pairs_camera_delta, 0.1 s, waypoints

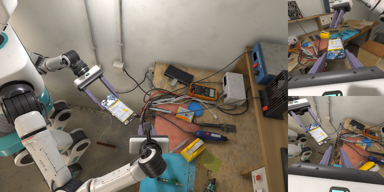R 9 131 805, -6 -21 98, 100 1 6, 34. L -157 26 913, 66 75 7, -66 61 -44, 76. Camera 1677, 6 -52 -85

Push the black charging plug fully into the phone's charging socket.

R: position x=+17 y=+49 z=-3 rotation rx=-1.0 ry=+8.6 rz=+13.9 | L: position x=+0 y=+0 z=-1 rotation rx=-0.2 ry=+0.2 rz=-0.2 grip=-10
